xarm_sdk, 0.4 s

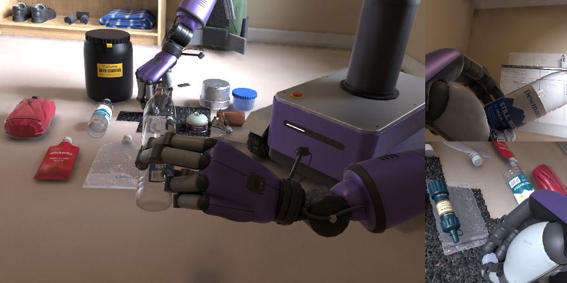R 351 -774 27, -1 -3 -100, 100 -1 -1, 18, tips 26 56 218, 42 98 219, 11 102 219, -17 71 107, -37 70 97. L 962 13 315, 33 -90 -29, -68 -1 -74, 61, tips 27 -39 217, 41 -126 219, 11 -126 218, -18 -76 98, -39 -73 89. Camera 1433 587 755, -65 -61 -45, -70 71 7
right.set_servo_cartesian([350.6, -774.1, 26.6, -179.5, 1.5, 89.6])
right.set_gripper_position(91)
right.move_thumb(26.1, 55.7, 218.3)
right.move_index(41.8, 98.2, 219.4)
right.move_middle(10.5, 101.7, 219.2)
right.move_ring(-16.9, 70.5, 107.3)
right.move_little(-36.8, 70.2, 96.7)
left.set_servo_cartesian([962.0, 13.0, 314.5, -111.6, -37.7, -145.9])
left.set_gripper_position(307)
left.move_thumb(26.9, -39.3, 217.0)
left.move_index(41.2, -125.9, 219.1)
left.move_middle(10.9, -126.4, 218.0)
left.move_ring(-17.9, -75.5, 98.0)
left.move_little(-38.9, -73.1, 88.9)

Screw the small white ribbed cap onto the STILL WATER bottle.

right.set_servo_cartesian([352.3, -773.1, 40.8, -180.1, 1.7, 89.5])
right.set_gripper_position(17)
right.move_thumb(29.8, 92.6, 205.7)
right.move_index(38.0, 81.9, 213.0)
right.move_middle(9.9, 86.3, 212.3)
right.move_ring(-17.8, 72.0, 99.3)
right.move_little(-37.0, 72.0, 90.2)
left.set_servo_cartesian([962.0, 13.0, 314.5, -111.7, -37.8, -145.9])
left.set_gripper_position(233)
left.move_thumb(30.4, -69.3, 210.0)
left.move_index(39.3, -108.4, 215.3)
left.move_middle(10.0, -114.3, 214.9)
left.move_ring(-18.3, -76.1, 97.5)
left.move_little(-38.0, -73.0, 89.0)
